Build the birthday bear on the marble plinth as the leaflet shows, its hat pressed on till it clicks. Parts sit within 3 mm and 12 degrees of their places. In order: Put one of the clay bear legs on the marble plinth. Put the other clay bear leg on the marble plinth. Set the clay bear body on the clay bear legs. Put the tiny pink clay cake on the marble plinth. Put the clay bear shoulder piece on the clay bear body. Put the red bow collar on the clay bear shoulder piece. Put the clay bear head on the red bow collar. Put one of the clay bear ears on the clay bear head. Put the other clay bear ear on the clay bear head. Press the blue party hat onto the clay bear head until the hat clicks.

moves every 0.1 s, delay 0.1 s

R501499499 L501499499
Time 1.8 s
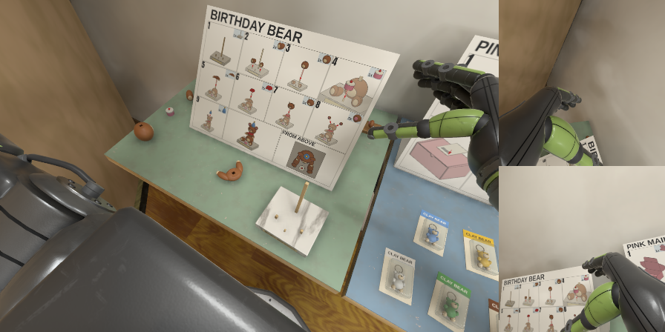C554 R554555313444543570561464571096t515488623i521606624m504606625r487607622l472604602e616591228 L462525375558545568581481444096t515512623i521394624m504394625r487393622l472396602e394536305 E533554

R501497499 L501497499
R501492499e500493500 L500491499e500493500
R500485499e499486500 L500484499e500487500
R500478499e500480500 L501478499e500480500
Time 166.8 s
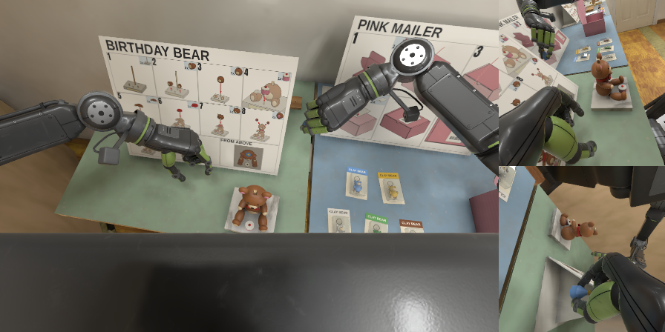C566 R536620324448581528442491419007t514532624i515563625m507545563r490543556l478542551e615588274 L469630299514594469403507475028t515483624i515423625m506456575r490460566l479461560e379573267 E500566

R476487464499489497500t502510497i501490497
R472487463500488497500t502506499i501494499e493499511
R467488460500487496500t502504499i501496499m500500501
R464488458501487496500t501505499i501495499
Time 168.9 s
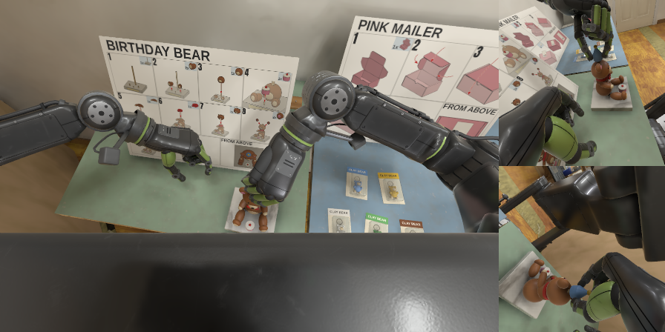C566 R506618286452587508479498402008t515531624i516564625m507544565r490542558l479541552e598595287 L470630299514594469403507475028t515483624i515423625m506456575r490460566l479461560e379573267 E500566

R501505499
R501505499
hold
Rt501506498
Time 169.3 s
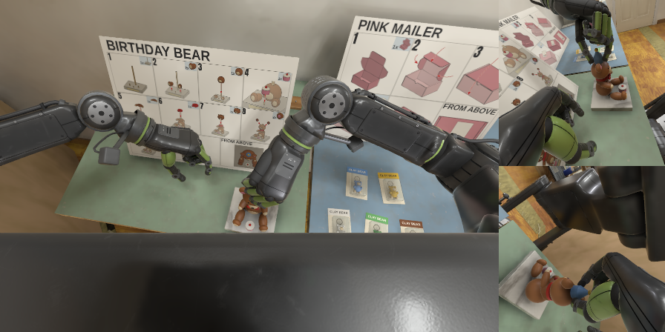C566 R506619286452587508479498402008t514532624i515564625m507544565r490542558l479541552e598595286 L470630299514594469403507475028t515483624i515423625m506456575r490460566l479461560e379573267 E500566

Rt502507498i501493498r500501499
Rt502509497i501491497m500500499l500501499
R501501499t502510497i502490497
R501502499t502512497i502488497m500501499r500500499
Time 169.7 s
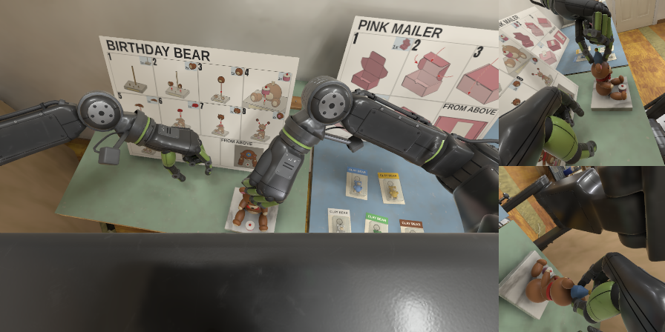C566 R506619286452587508479498402007t514532624i515564625m507544564r490543557l478542552e598595286 L470630299514594469403507475028t515483624i515423625m506456575r490460566l479461560e379573267 E500566

R501503499t502513496m500501499
R501504499
R501505499
Rt504512496i502488496r500501499
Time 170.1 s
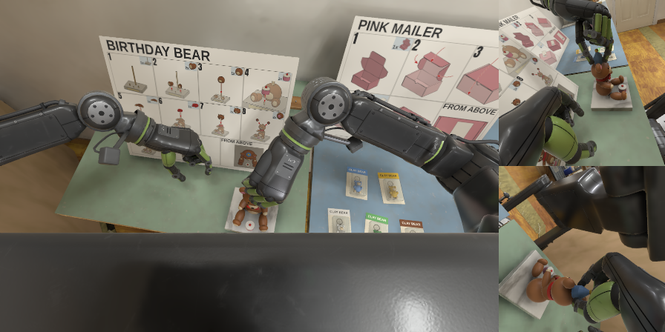C566 R506620286452587508479498402007t513533623i515564625m507545563r490543557l478542551e598596286 L470630299514594469403507475028t515483624i515423625m506456575r490460566l479461560e379573267 E500566

hold
hold
hold
R501502499
R501500499
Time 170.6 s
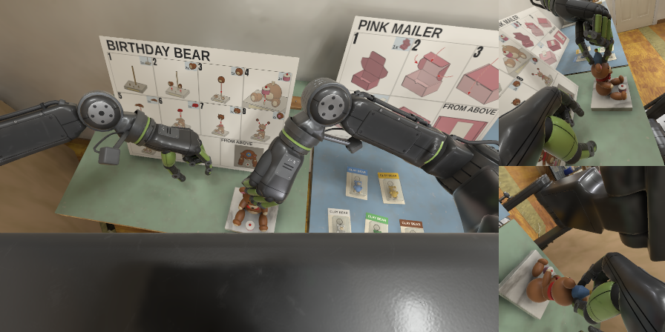C566 R506620286452587508479498402007t513532623i516563625m507545563r490543556l478542551e598596286 L470630299514594469403507475028t515483624i515423625m506456575r490460566l479461560e379573267 E500566

R501499499
R501498499
hold
hold
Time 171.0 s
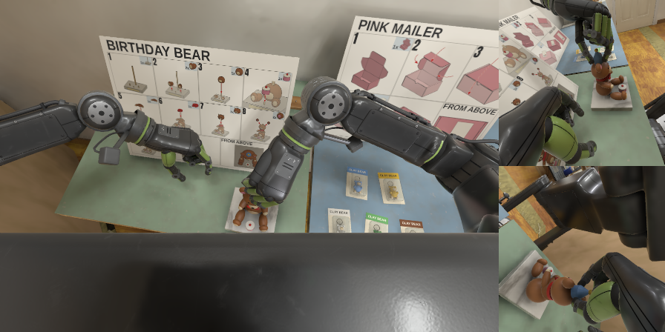C566 R506620286452587508479498402007t515532623i516563625m507545563r490543556l478542551e598595286 L470630299515594469403507475028t515483624i515423625m506456575r490460566l479461560e379573267 E500566

Rt503508498i501493498
R501498499t503504499i500496499
Rt503506499i500495499r500499500
Rt502505499i500496499
Rm500499501r500499501l500499501
Rm500499502
hold
R501498499
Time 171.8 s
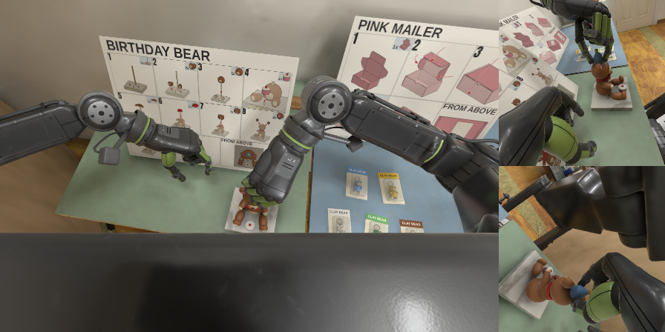C566 R506619286452587508479498402008t515532624i515564625m507544565r490542557l478541552e598595286 L470630299514594469403507475028t515483624i515423625m506456575r490460566l479461560e379573267 E500566

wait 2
Rt502506499i501494499
Rt502508498i501492498m500501499
Rt502509498i501491498r500501499l501501499
Rt501505499i500495499l500501499
Rt500502500i500499500m500499500r500500499l500499500
Rt500499500i500501500m500499501r500499501l500499501
Rt500497500i500503500
Rt500495500i500505500
R501499499t500492500i500507500m500499503r500500503l501499502
